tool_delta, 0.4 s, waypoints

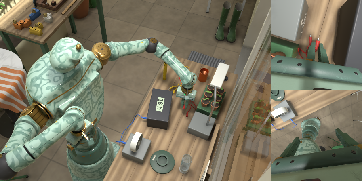R -256 1106 546, 0 100 0, -57 0 -82, 110. L 263 1423 946, -3 97 -25, -93 6 36, 11. Base. Camera 1511, -2 80 60, 100 2 0

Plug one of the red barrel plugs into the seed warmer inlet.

R500501500501500500500 L450499477520494440489 B500500500
